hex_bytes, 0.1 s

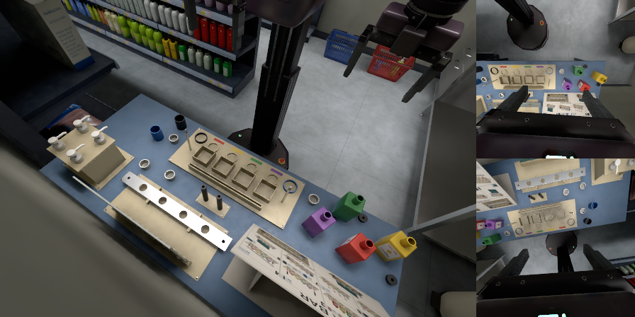R -41 242 470, 0 100 0, -80 0 60, 110. L 293 266 359, 0 100 0, 80 0 -60, 110. Base. Camera 719, 4 84 54, 100 -4 0

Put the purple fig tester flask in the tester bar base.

7FD7E18008008008000008048208098008008000007E788F866
